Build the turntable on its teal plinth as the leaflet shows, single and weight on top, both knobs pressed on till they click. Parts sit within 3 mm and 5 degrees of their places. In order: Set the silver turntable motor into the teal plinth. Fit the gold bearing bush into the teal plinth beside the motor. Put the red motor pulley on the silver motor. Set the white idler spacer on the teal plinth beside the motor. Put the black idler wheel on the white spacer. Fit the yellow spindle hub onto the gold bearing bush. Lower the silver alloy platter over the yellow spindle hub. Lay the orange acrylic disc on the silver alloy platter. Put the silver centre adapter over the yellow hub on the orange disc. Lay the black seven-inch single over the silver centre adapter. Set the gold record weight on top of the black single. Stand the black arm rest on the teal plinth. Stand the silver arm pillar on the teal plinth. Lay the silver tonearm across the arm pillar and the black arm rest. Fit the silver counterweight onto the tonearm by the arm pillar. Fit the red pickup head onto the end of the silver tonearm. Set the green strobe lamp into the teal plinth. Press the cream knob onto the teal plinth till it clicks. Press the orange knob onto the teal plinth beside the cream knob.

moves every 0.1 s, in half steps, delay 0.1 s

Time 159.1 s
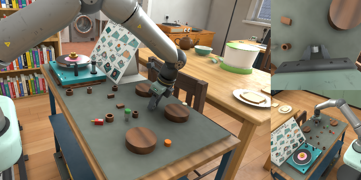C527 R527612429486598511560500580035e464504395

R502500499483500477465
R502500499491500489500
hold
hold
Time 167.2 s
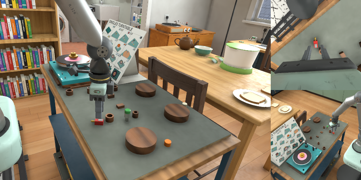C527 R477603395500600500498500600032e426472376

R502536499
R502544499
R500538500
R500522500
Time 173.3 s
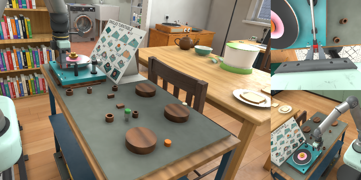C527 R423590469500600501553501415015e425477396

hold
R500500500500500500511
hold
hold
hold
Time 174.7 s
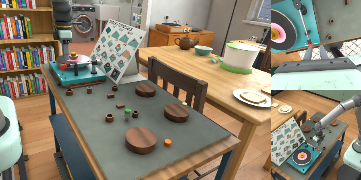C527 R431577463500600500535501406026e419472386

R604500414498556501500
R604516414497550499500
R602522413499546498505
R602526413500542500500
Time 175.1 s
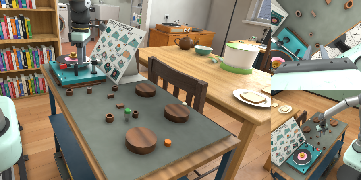C527 R453576444500600500491500400029e416469377

R604528414500542500500
R604530412497544499500
R600532413497546499503
R598540419499554498500
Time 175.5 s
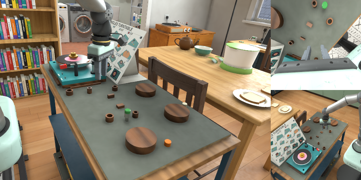C527 R479583422500600500454500411037e426472373

R592548421499562498500
R576546435500556500500
R557538451500544500500
R537524469499530498500
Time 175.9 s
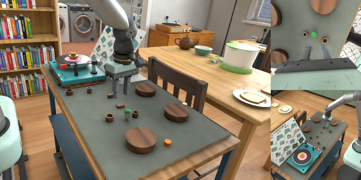C527 R496592408499600500424500435037e436476373

R520512485499516498500
R508504494
R504502498500502500500
hold
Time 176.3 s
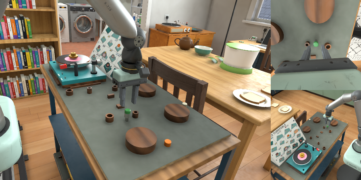C527 R501596403500600500415500447037e440478373

hold
hold
R487492510500508500500
R475484522500520500500
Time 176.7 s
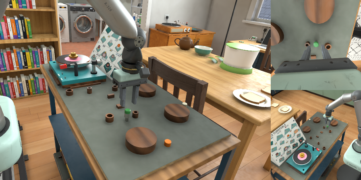C527 R500595404500600500414500449037e439477373

R456472539499534498500
R440464552500546500500
R421458564500554500500
R413460572500558500497
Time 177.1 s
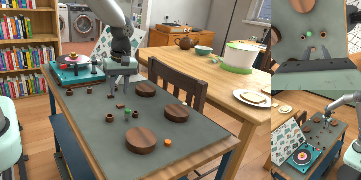C527 R487588415500600500402500480037e428473376

R409466578500552500500
R406472580501544502497
R406474580501540502500
R404476580501540502500
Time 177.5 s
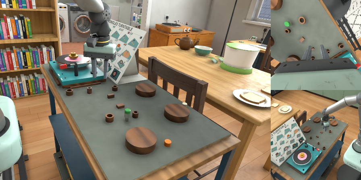C527 R467581432501600500401501516031e416470378

R406476580501540502500
R407478582501540502496
R407482582500544500500
R405490582500548500500
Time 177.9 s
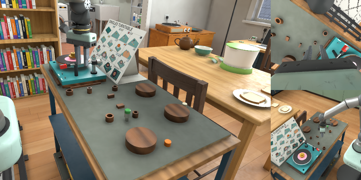C527 R449576448500600500409500542027e411469380

R409508576501554502500
R415524571501558502500
R432526560501552502500
R449520544501542502500
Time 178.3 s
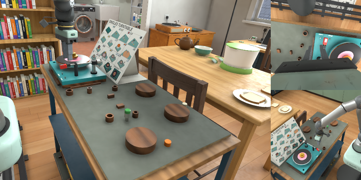C527 R427579466500600499436500577027e410472392

R468514527500528500500
R482508514500514500500
R494502507502506499500
hold
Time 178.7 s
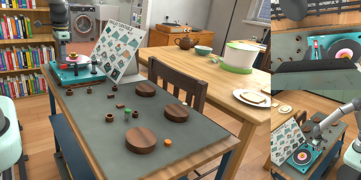C527 R423581470500600500448500585027e410473395

R500500500
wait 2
R500512500
R499524498
R501530497500498500500
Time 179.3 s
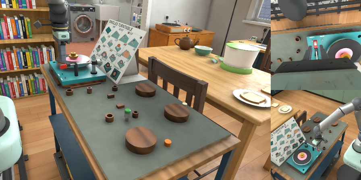C527 R423583470500600500448500586027e410474396

R501530497
R499528498
R499524498
R499514498
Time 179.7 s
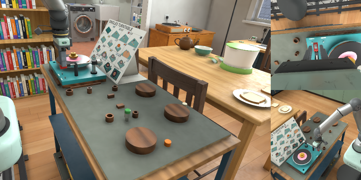C527 R423589469500600500447500585027e411475398

hold
R500500500
R500500500500500500473
hold
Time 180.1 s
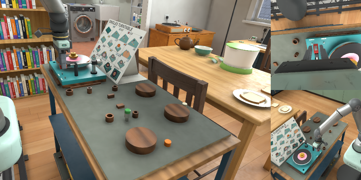C527 R423591469500600500447500585027e412475399

hold
hold
hold
hold
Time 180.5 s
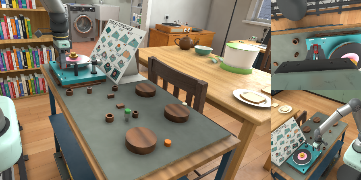C527 R423591469500600500447500585015e412475399

R503500503
R506500504
hold
hold
hold
